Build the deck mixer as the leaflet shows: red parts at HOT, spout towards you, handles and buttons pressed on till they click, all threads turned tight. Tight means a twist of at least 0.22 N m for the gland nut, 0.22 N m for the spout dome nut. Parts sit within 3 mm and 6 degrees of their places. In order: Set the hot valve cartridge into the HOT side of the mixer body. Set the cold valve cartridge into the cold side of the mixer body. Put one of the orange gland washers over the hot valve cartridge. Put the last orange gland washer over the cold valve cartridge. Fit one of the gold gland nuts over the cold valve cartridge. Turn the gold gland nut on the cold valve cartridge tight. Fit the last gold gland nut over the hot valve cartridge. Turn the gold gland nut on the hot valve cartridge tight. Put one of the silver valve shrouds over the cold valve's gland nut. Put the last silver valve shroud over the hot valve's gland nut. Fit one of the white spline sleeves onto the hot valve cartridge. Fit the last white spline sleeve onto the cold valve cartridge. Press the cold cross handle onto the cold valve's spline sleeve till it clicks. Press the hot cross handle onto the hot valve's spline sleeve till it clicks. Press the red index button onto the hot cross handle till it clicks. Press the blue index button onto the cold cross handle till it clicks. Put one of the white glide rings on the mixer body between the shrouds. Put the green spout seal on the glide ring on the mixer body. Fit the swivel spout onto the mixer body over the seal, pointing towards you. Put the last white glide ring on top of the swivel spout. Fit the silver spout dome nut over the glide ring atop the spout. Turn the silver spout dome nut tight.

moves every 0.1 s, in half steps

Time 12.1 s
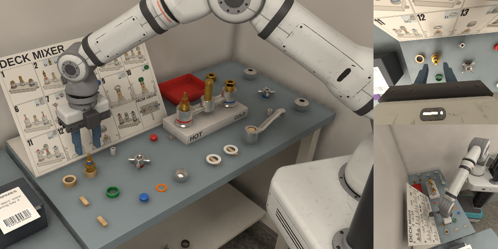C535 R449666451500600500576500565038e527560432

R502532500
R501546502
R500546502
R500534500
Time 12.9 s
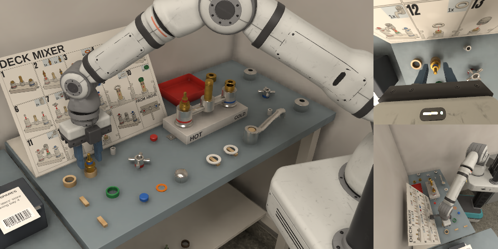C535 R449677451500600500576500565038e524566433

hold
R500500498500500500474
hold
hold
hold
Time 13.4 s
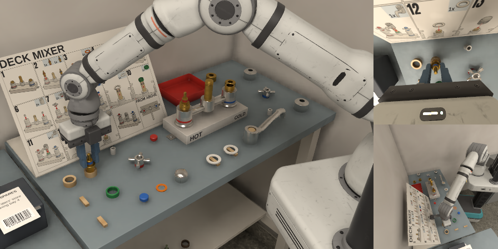C535 R449677451500600500576500565018e524566433

hold
hold
hold
R500498500500500500495
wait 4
R503480503
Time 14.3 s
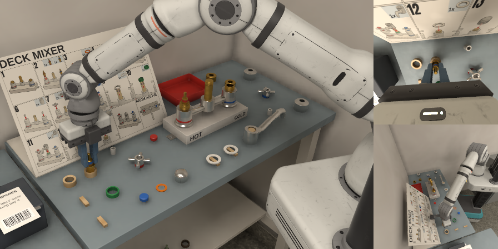C535 R449677451500600500576500565015e524566433

R509462506
R524450520
R544450540
R559450554
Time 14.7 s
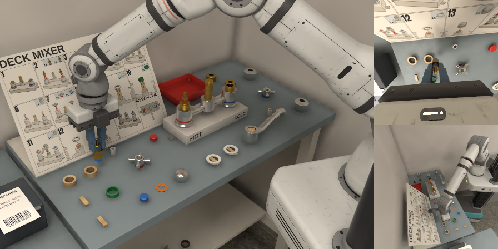C535 R454668455500600500576500565015e529558435

R571452563
R576454566
R576456566
R576456566
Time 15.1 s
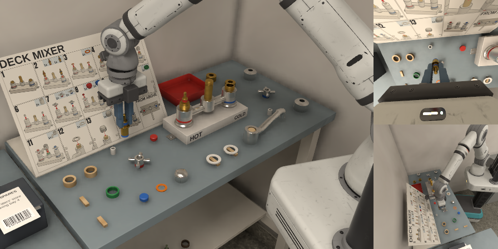C535 R471657470499600500576500565015e540546440

R576454566
R576454566
R576454566
R576454566
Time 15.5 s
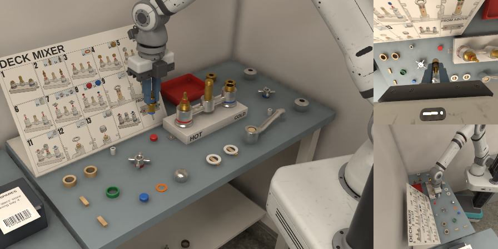C535 R487648484500600500576500565015e552537445

R576456568
R578460569
R578466569
R580474569
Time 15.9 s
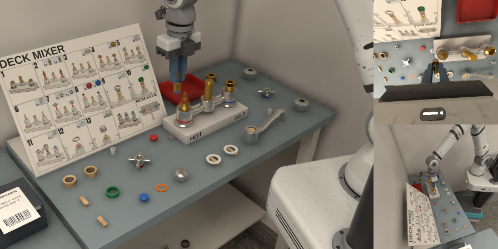C535 R504640498500600500576500565015e564531449

R581484572
R583490572
R583492574
R581496572
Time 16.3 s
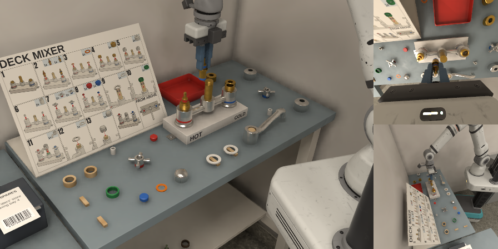C535 R521638514500600500576500565015e572529454

R581506572
R576526566
R568544560500500500500
R556548549
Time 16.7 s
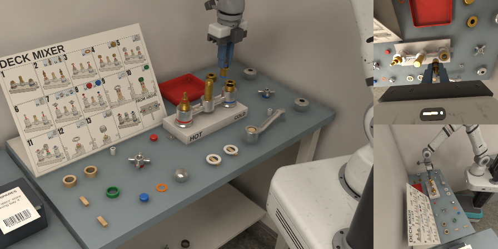C535 R537644527500600500576500565015e578531462

R544540538
R524526520
R506516508
R500506500
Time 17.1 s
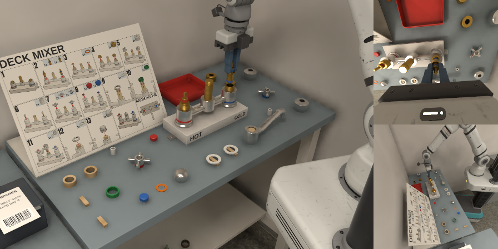C535 R541650531500600500576500566015e578534467

hold
hold
hold
R502506499
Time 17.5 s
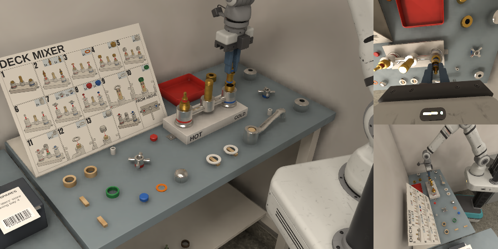C535 R541650531500600500576500566015e578534467

R505512497
R503516497
R500516498
R500530498
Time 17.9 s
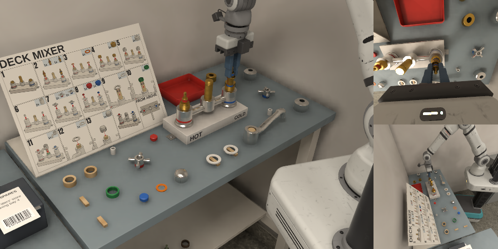C535 R542653530500600500576500565015e578535468

R500542500
R500536500
R500518500
R500504500
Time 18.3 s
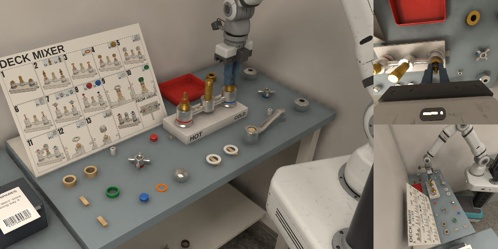C535 R542660530500600500576500566015e576538471

hold
hold
R500502500500500500510
R500502500500500500509
hold
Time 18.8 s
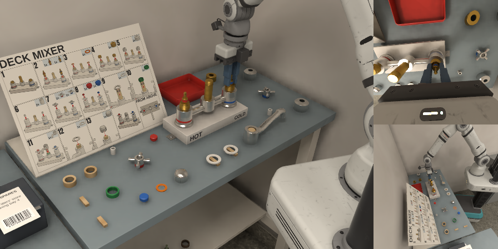C535 R542660530500600500576500566023e576538471

hold
hold
hold
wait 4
R500472500500500500518
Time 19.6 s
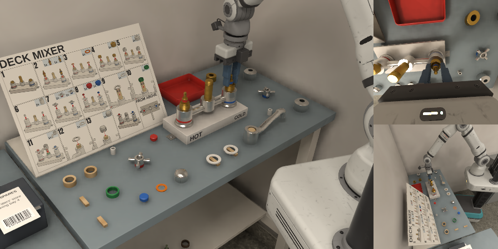C535 R542660530500600500576500565024e576538471

R497446495
R486434472
R472446446
R459468422
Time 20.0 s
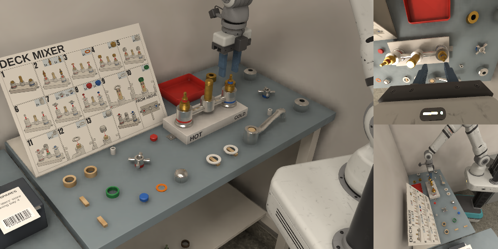C535 R538648523500600500576500565042e578532463

R453488406
R451502399
R450510401
R452524404
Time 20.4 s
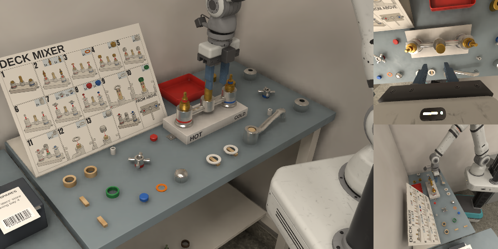C535 R527649502500600500576500565042e575527453

R453536408
R453544408
R453544408
R455544408
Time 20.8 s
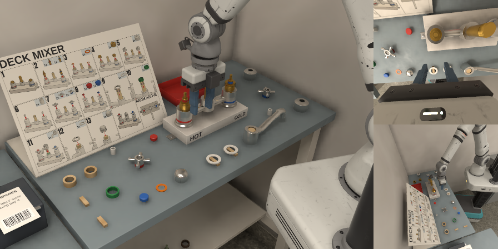C535 R517657483500600500576500565042e567528447

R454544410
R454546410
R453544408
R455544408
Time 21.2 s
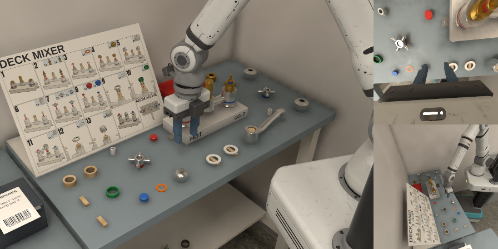C535 R507667464500600500576500566042e557532441

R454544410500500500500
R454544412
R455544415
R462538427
